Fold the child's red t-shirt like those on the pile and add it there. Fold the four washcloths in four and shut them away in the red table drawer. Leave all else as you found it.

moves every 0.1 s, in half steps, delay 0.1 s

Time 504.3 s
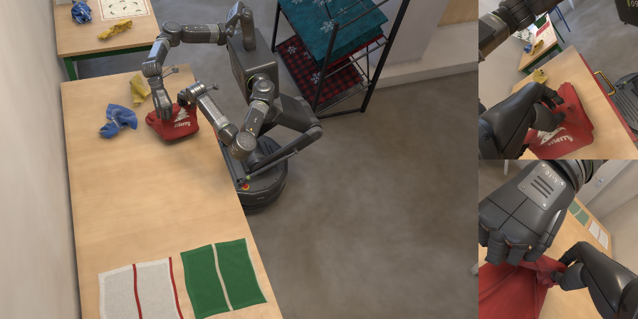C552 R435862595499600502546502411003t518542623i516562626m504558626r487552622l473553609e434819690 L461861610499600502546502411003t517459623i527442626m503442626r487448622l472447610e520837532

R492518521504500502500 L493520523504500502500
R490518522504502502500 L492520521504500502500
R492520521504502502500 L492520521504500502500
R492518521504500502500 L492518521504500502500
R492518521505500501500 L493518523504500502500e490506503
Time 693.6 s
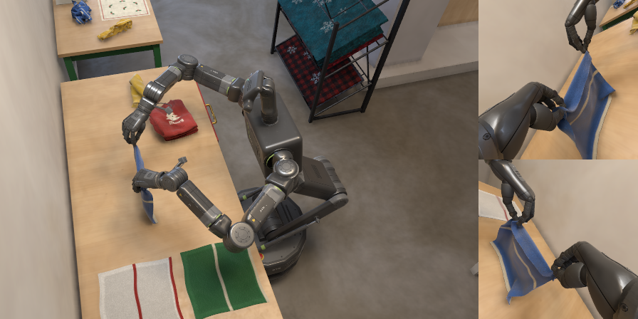C552 R408845539484596478443473423000t515549621i523555626m503553625r488548622l473551609e455828639 L423853490475596512588527460000t516453621i527443625m503442626r488446622l472446609e515839429

R470520492505500497500 L471522489497500495500
R470520492505500497500 L472522488497500495500
R472522491505500497500 L472522488497500495500
R472522491505500497500 L472522488495498496500
R473522493505500497500l500499500 L472524488497498495500
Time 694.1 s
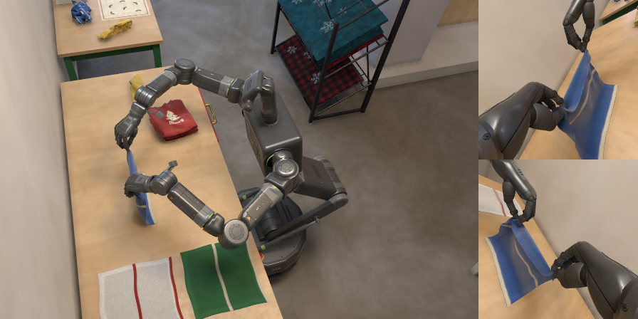C552 R400850536487597482442477422000t515549621i523555626m503553625r488548622l473551609e453829633 L416858487479597510588523460000t516453621i527443625m503442626r488446622l472446609e510841433

R471522494505498497500 L473524490497500495500
R473524493e492502475 L473524490497500495500
R474522495505500497500 L475524489497500495500
R475520494 L476524491497500495500
R476522495505500497500 L478526490497500495500
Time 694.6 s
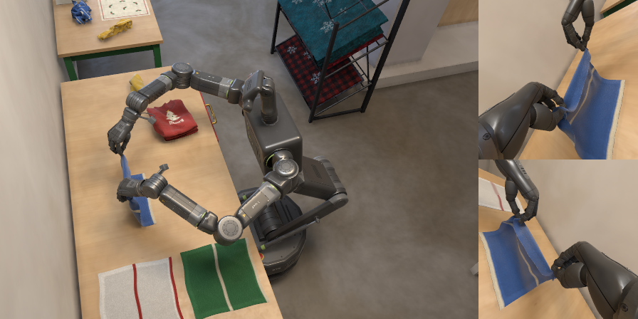C552 R393856534490598485442482421000t515549621i523555626m503553625r488548622l473550609e450830626 L408863485483598508590519460000t516453621i527443625m503442626r488446622l472446609e505842438

R478524494505500497500 L479526492495500496500
R478524494505500497500 L479524492495500496500
R478524494506500499500 L481524491497500495500
R479524496506500499500 L481524491497500495500
R482524497505500497500 L483526491497500495500
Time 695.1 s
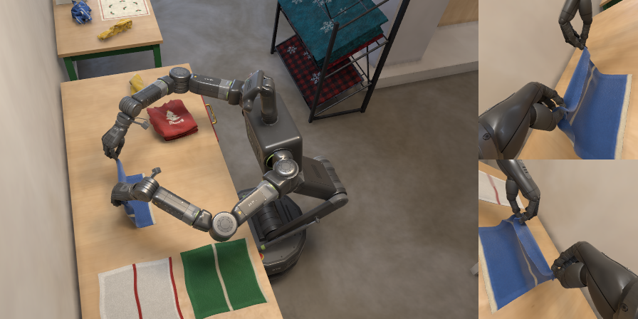C552 R388861532492599488441486420000t515549621i523555626m503553625r488548622l473550609e449831621 L403869483487599507590515459000t516453621i527443625m503442626r488446622l472446609e501842442

R483524498 L484524493
R486520499503500498500 L487522494498498497500
R490514499 L492516493498498497500
L497510495
hold
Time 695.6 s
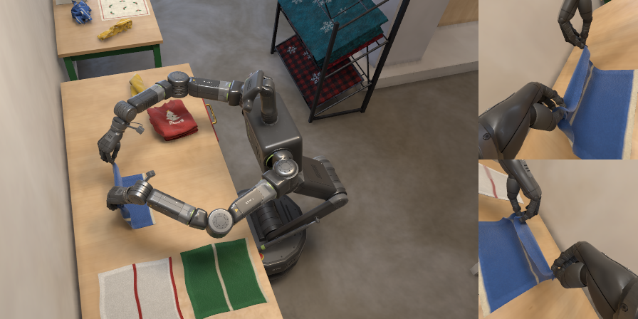C552 R383866531494599491441489420000t515549621i523555626m503553625r488548622l473550609e448833616 L399874482490599506591512459000t516453621i527443625m503442626r488446622l472446609e498844445

hold
hold
R506504503503498498500 L506502499497500499500
R512506505 L509504499498500497500
R521510504505500497500 L514506501497500495500
R528512504505500497500 L517506502497500495500
